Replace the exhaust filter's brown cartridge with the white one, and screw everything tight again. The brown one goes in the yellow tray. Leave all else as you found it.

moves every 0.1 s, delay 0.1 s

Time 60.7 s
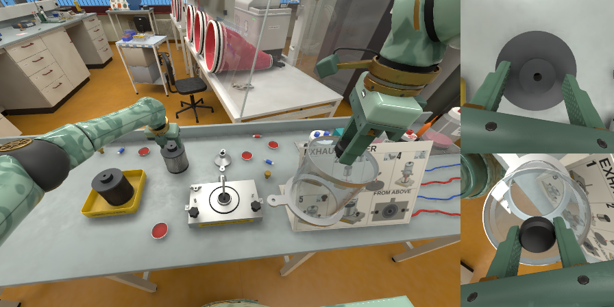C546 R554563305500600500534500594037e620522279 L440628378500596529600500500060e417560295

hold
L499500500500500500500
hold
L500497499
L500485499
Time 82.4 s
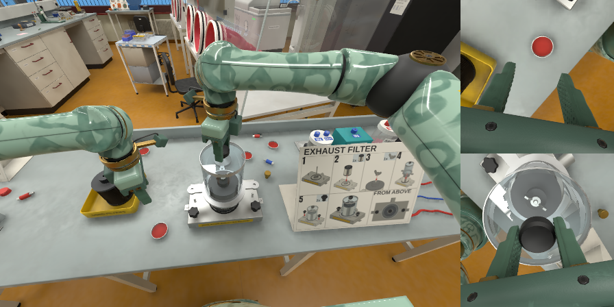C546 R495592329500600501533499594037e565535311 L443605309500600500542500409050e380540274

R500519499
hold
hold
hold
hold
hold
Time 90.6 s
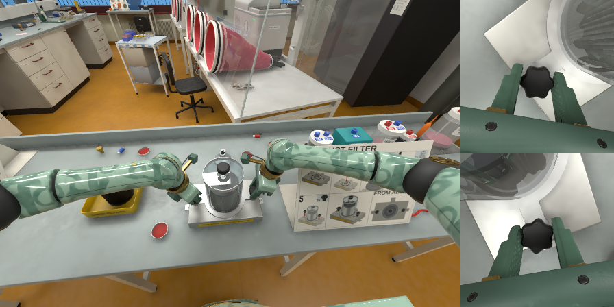C546 R520641330470596503506499600034e598572295 L470640326518596523579500439035e397570282

R501502500500518500500 L500502499500506500500
R501501501500534500500 L500502498499529500500
R501501501500541500500 L500502498499541500500
R501501501500542500500 L500502498499542500500
R501501500500530500500 L499501498499530500500
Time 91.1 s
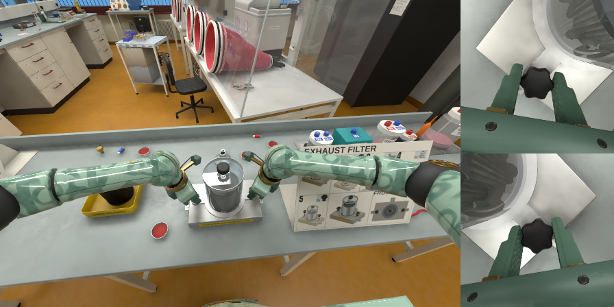C546 R520642331477595519560499580034e598573294 L470640326527595513542500409035e396569282

R499501500499512500510 L501501499500516500510
R490500502499483500504 L509501501500507500504
R482500504500460500500 L517500503
R488499499500460500500 L509499505
R500498492500472500500 L495499504
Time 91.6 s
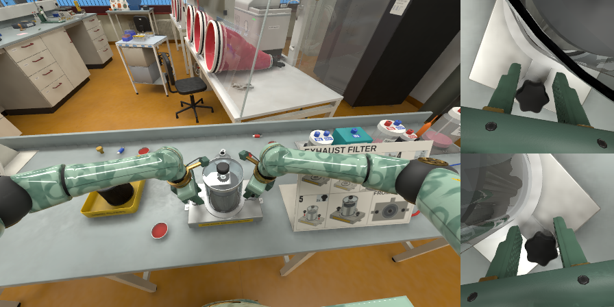C546 R516642331473596510532500595038e594573296 L474641327529595508529500404039e399569284

R514498490500486500500 L483499499
R523499492500495501500 L476499495500500501500
R521500496 L477499493
R513500501 L486499492
R499500506 L503500494
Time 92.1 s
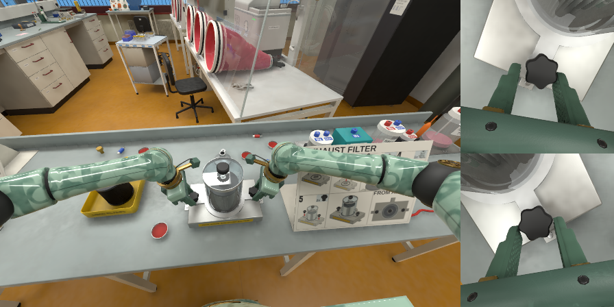C546 R524642330471595506519500598038e602571293 L466640325528596508529500404039e393569280

R486500509 L517500499
R478500508 L525500504
R478499506 L525500506
R488499500 L513500506
R500499495 L499499506
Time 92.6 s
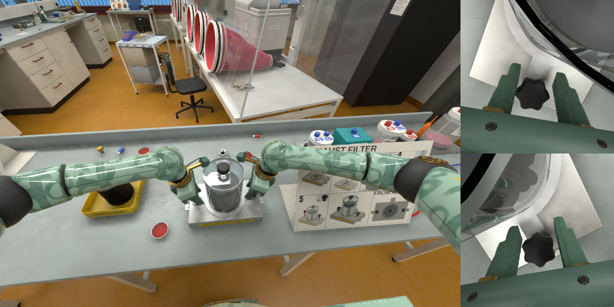C546 R516642332471596506519500598038e594573297 L474641327528596508529500404039e400570284

R513500491 L485499501e489495495
R522500492 L476499495
R522500495 L476499493
R514500500 L485499492
R500500506 L501500494
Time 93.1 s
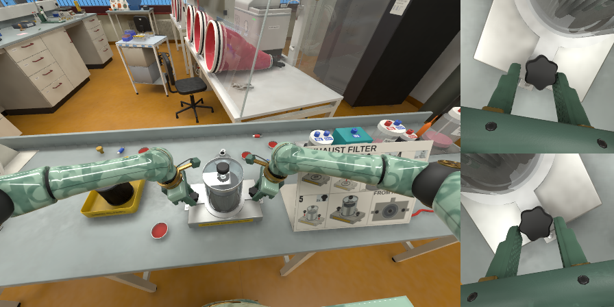C546 R524642330471595506519500598038e602571293 L466640325528596508528500404039e393568280

R488500509 L515500498
R479500508 L523500504
R478499507 L525500506
R486499501 L515500506
R498499496 L501500506
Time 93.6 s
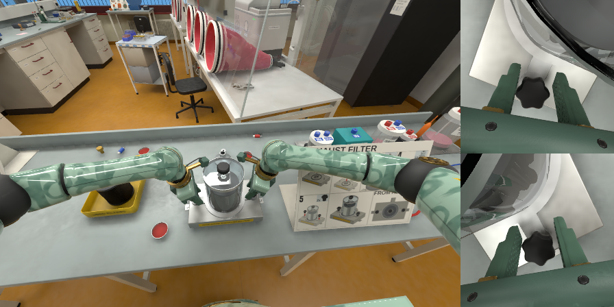C546 R516642332471596506520500598038e594573297 L474641327528596508529500404039e400569284

R511500491 L486499501
R521500492 L477499495
R522500495 L476499493
R516500499 L483499492
R502500505 L499500494
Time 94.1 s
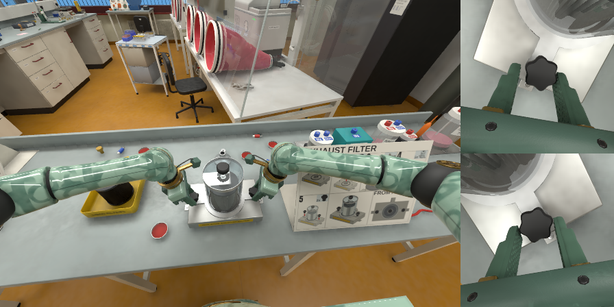C546 R524642330471595506519500598038e602572293 L466640325528596508529500404039e393568280

R489500509 L514501497
R480499508 L523500503
R477499507 L525500506
R484499502 L516500507
R496499496 L503500506
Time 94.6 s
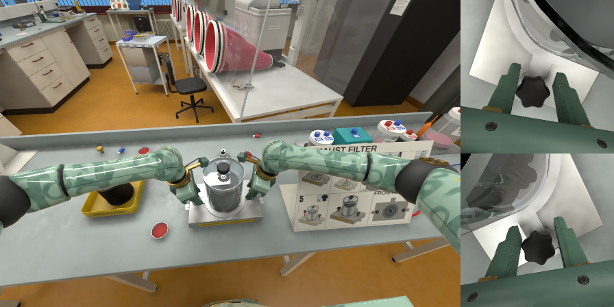C546 R516642332471596506520500598038e594573296 L474641327528596508529500404039e400569284

R510500491 L488499502
R520500492 L478499496
R520500495 L477499494
R515500499 L484499493
R508500501 L492500495
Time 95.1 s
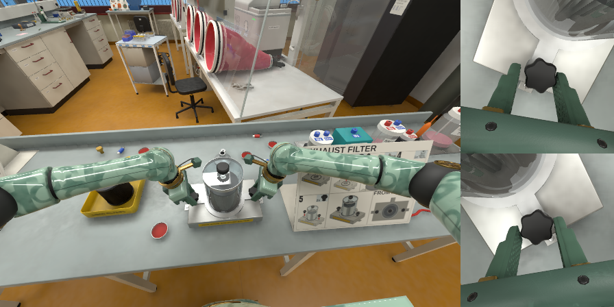C546 R524642330471595506520500598038e601572293 L466641325528596508529500404039e394569280

hold
hold
hold
R496499503 L505499498
R491499507 L512499497
R482499508 L520500502
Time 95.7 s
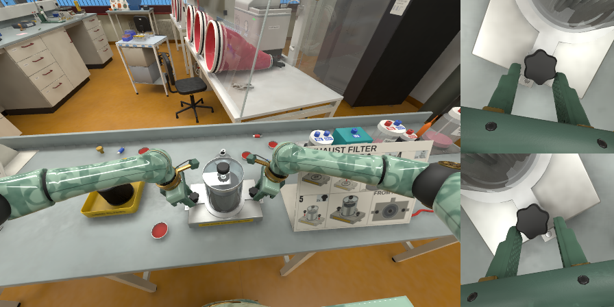C546 R523642330471596505519500598039e600572294 L467641325528596508529500404039e394569281

R477499508 L525500505
R483499503 L518500506
R494499497 L507500506
R507499492 L491499503
R518500491 L479499498
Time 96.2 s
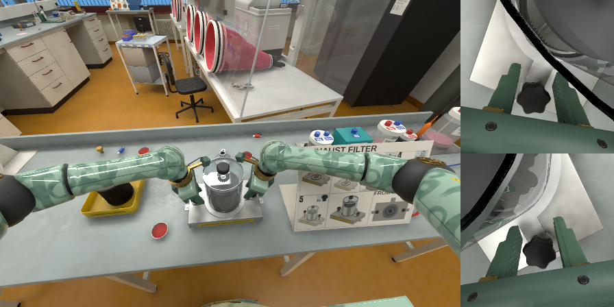C546 R516642331471595506520500598038e596573295 L474641328528596508528499404039e399570284

R523500494 L475499494
R520500497 L479499492
R508500503 L493499493
R495500508 L508500495
R483500509 L519500501
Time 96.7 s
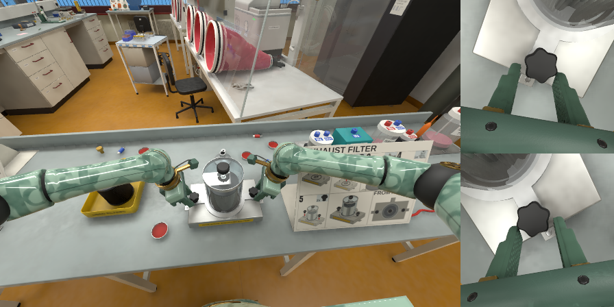C546 R524642330471595506519500598039e600572293 L466641324528596509529500404039e394569280

R477499509 L526500505e519500514
R481499504 L521500506
R490499500 L511500506
R504499497 L495500501
R514499496501499500508 L485499495500497499508
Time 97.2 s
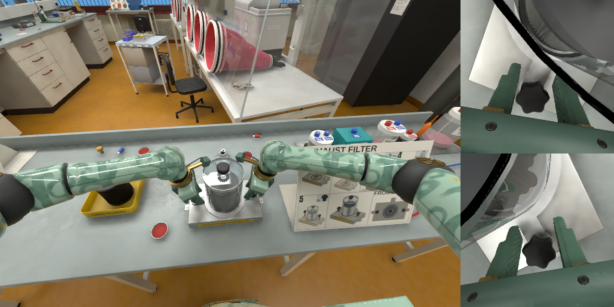C546 R516642331471596506520500598038e595573296 L474641327528596508528500404039e399569284

R513500498501493500500e509494497 L487500494500480500500
R504500499500490500481 L495500498501462500500
R501500501499513500500 L499500501501453500500
R501500501499540500500 L500500501500458500481
R502500502500554499500 L500500501500492500500
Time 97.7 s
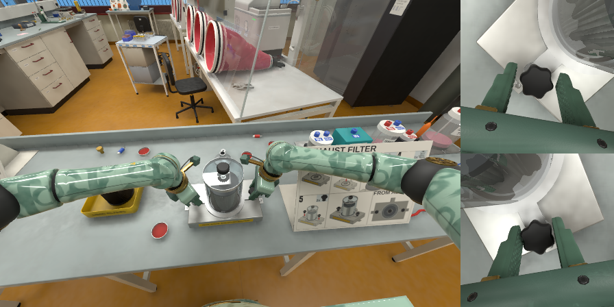C546 R520643331472596509529500596034e598572295 L470641326520596522575500434045e397570282

R502500501500548499511 L502500499499529500500
R500500500500509500500 L502500498499545500500
R499500499500467500500 L501500498499548499500
R500499499500448500500 L501500498499548499490
R500499498500451500481 L501500498500549500500
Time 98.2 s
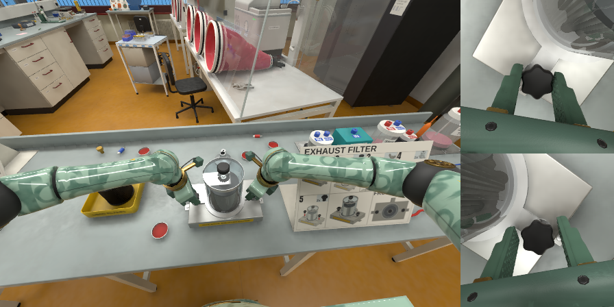C546 R520643331474596513544499590045e598572295 L470641326528596507526500404034e397568283

R499499499500483501500 L501500498500549500500
R500499502500517500500 L501499498499546500500
R501500502500534500500 L501499499499528499500
R501500502500538500500
R501500501500538500490
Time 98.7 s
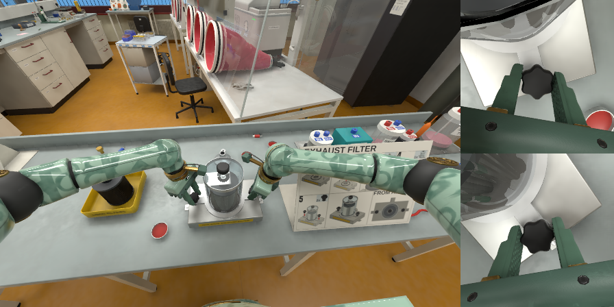C546 R520643331474596514547500588034e598572295 L470641325526596488457500410034e402569286

R501500501500535500500
R500500501500522500500
L501499500499500500500
hold
hold
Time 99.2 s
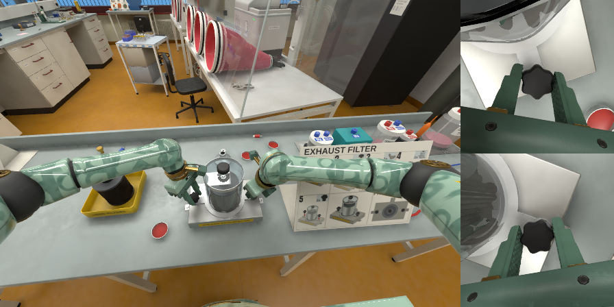C546 R521643331482596523578500562034e597574295 L470641325526596488457500410034e403569286

R499500499500476500512 L501499501499479500512
R499500499500453500500 L501500501500459500500
R499499499500446500500 L500500501500452500500
R499498499501453500481 L499499501500452500500
R499499499501490500500 L499500501500452500500
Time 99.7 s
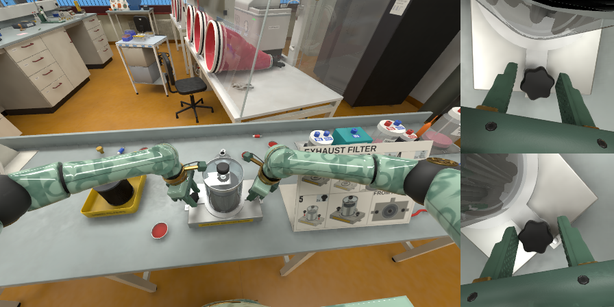C546 R520643331472596508526500597046e598571295 L470641326529596504513500401046e397568283

R501500500500532500500 L500500501500452500500
R502500502500552500500 L500500501500451499500
R502500501500548500512 L499499501500454499500
R501500500500510500500 L499499500500471500500
R499500499500468500500
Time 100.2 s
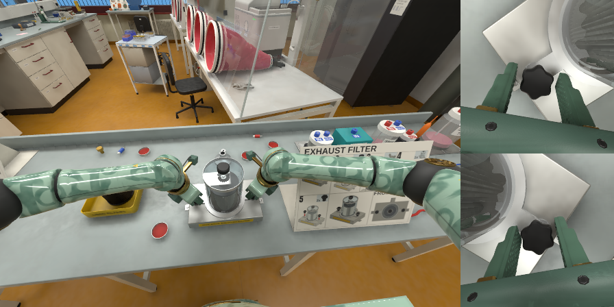C546 R520643331479596521570500571046e597573295 L470641326517596524583499445046e397570283

R499499499500449500500 L501500500500499500500
R499499498500450500481 L500500500500503500481
R499499499500482500500 L500500499500520500500
R500499500500518500500 L501499498500539500500
R501499502501534500500 L501499498499547500500
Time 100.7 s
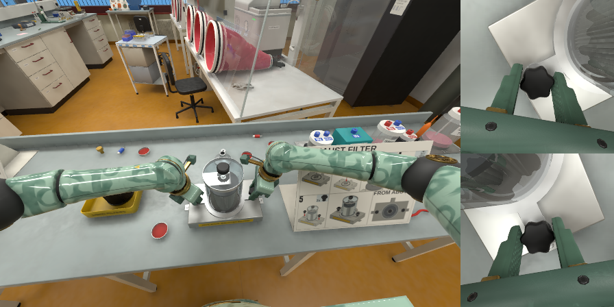C546 R520643331471596506522500598034e598571296 L470641327520596521573500431034e396569282

R501499502501537500500 L501499497499549500500
R502499501500537500500 L501499498499549500500
R502499501500535500490 L500499498499549500490
R501499500500521499500 L500499498499547500500
L499499498499544500500
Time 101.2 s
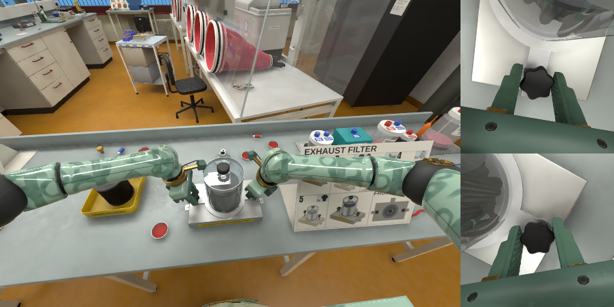C546 R520643331481596523577500564034e597573295 L470641325529596497490500401034e400568285

R500499499500501500500 L500499499500529500500
L500499500
hold
L500499500500500500500
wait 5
R500499498
hold
hold
R500499498500477499512 L500499501500480500512
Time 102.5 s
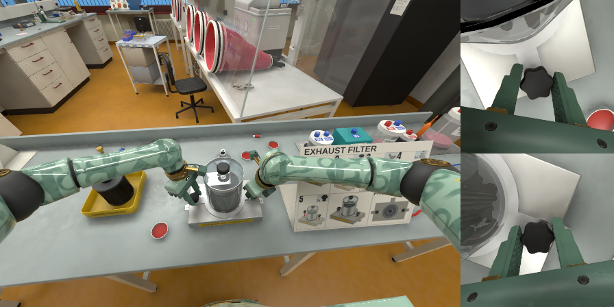C546 R520643331482596523578500562034e596573295 L470641325527596487457500410034e402569286

R499499497500453499500 L500499502500459500500
R499499497501445500500 L500499502500452500500
R499499499501452501481 L500500501500451500500
R500499500500491500500 L499500501500452500500
R501499501500532499500 L499499501500451500500
